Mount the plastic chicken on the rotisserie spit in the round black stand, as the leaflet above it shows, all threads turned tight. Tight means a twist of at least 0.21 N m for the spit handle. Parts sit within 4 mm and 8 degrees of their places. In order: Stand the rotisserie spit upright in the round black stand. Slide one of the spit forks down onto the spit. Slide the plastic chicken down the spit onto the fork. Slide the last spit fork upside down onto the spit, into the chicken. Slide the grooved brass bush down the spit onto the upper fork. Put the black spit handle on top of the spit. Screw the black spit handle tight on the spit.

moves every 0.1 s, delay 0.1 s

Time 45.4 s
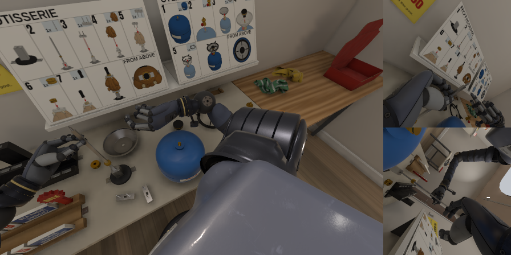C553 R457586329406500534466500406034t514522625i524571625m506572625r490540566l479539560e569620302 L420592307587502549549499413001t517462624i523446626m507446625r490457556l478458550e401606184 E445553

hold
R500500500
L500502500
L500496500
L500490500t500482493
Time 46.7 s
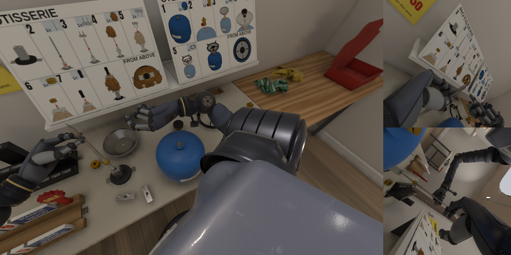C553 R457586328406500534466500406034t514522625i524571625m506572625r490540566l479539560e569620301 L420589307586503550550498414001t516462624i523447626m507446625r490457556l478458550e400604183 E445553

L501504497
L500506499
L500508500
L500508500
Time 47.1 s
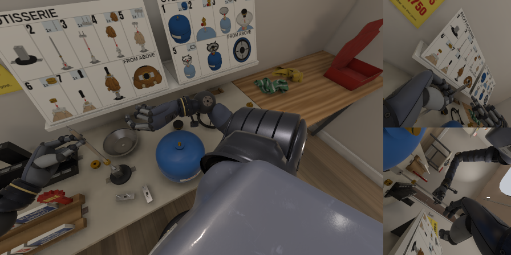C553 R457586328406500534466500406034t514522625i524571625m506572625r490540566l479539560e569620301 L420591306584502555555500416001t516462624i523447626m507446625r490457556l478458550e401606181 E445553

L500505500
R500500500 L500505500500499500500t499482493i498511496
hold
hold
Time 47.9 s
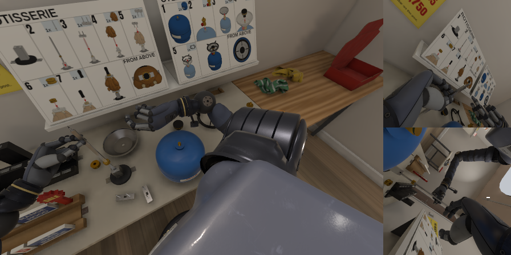C553 R457586329406500534466500406034t514522625i524571625m506572625r490540566l479539560e569620301 L420590306583502556556500417001t516462624i524447626m507446625r490457556l478458550e401605181 E445553

hold
hold
L501500500
hold
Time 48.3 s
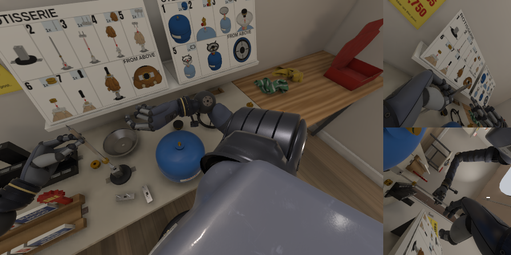C553 R457586329406500534466500406034t514522625i524571625m506572625r490540566l479539560e569620301 L420589306583502556556500417001t516462624i524447626m507446625r490457556l478458550e400605181 E445553

Le498497499
hold
Lt499482493i498510496m499508497
hold
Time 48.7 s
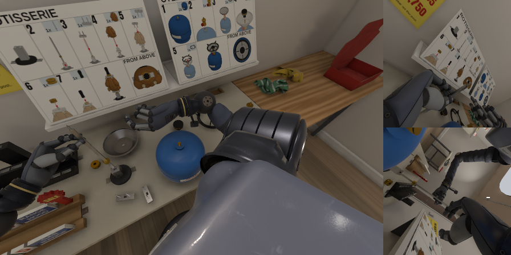C553 R457586329406500534466500406034t514522625i524571625m506572625r490540566l479539560e569620301 L421590306583502556556500417001t516462624i524447626m507446625r490457556l478458550e400604181 E445553

hold
L502499498
L504499496i498508496m498510495
hold
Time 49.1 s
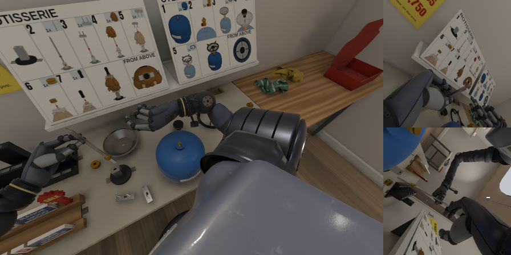C553 R457586328406500534466500406034t514522625i524571625m506572625r490540566l479539560e569620301 L421590306583502556556500417001t515462624i524447626m507445626r490457556l478458550e400604180 E445553

hold
Lt501482493m500508496
hold
hold
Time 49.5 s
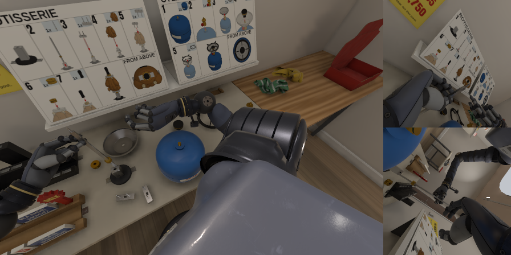C553 R457586329406500534466500406034t514522625i524571625m506572625r490540566l479539560e569620301 L421590305583502556556500417001t514462624i525447626m505445626r490457556l478458550e400604180 E445553

hold
L500500499
hold
L499499500
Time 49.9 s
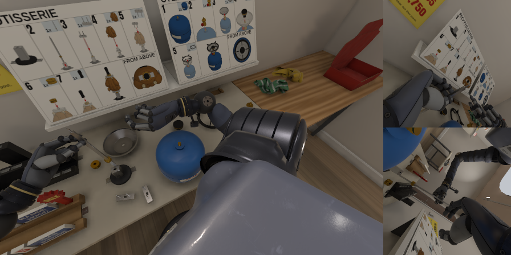C553 R457586329406500534466500406034t514522625i524571625m506572625r490540566l479539560e569620301 L421590305583502556556500417001t514462624i525447625m505445626r490457556l478458550e400604180 E445553

Lt503482493i497509496m500509495
L500499500
hold
L500500500498499500500
L499499501495497499500
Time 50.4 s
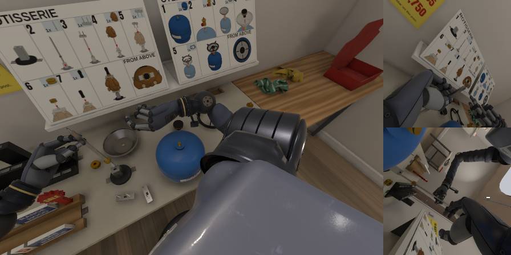C553 R457586329406500534466500406034t514522625i524571625m506572625r490540566l479539560e569620301 L421590305583502556556500417001t515462624i525447625m506446626r490457556l478458550e399603180 E445553

L499498502494496499500
L499498501495497499500
L499499500497498500500
L500499500499499500500
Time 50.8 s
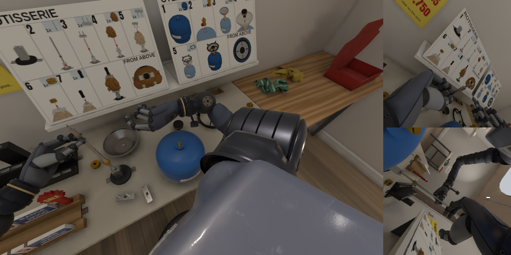C553 R457586329406500534466500406034t514522625i524571625m506572625r490540566l479539560e569620301 L421589306580505559559493420001t515462624i525447625m506445626r490457556l478458550e393594179 E445553

hold
hold
hold
L500500502
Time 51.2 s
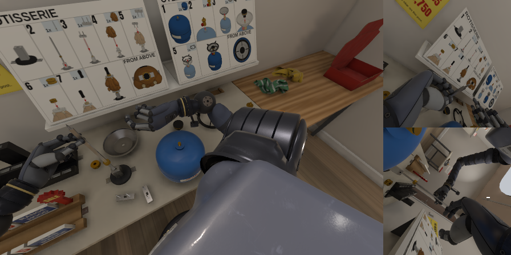C553 R457586329406500534466500406034t514522625i524571625m506572625r490540566l479539560e569620301 L421589306580505560560492420001t515462624i525447625m506445626r490457556l478458550e393594179 E445553

L501501504
L501503503
L500506501
L500507500
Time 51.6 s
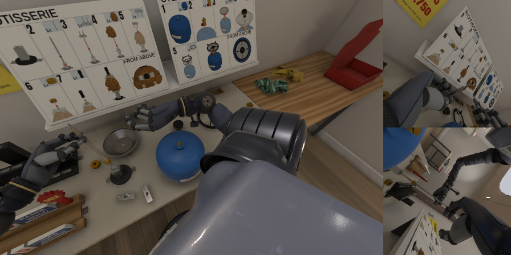C553 R457586328406500534466500406034t514522625i524571625m506572625r490540566l479539560e569620301 L421590307580505560560492420001t515462624i525447625m506445626r490457556l478458550e394595180 E445553

L500507499t503482493i497510496m500510495
hold
L500501500
hold
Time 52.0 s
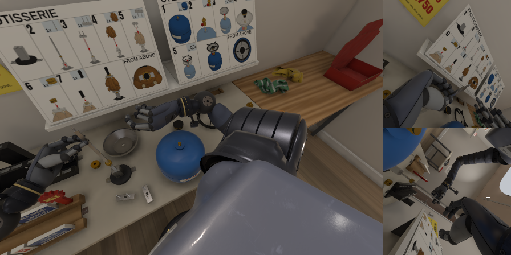C553 R457586329406500534466500406034t514522625i524571625m506572625r490540566l479539560e569620301 L421593307580505560560492420001t515462624i525447625m507445626r490457556l478458550e395597180 E445553

hold
L500505499500502500500
L499511498501503499500
L499517498501503499500
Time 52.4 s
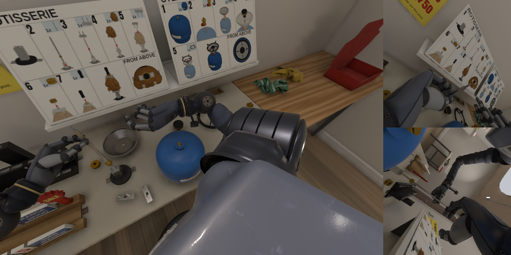C553 R457586329406500534466500406034t514522625i524571625m506572625r490540566l479539560e569620301 L421594307581505558558492419001t516462624i525447625m507445626r490457556l478458550e397601180 E445553

L499519498501502500500
L500520499
L500520500
L500516500
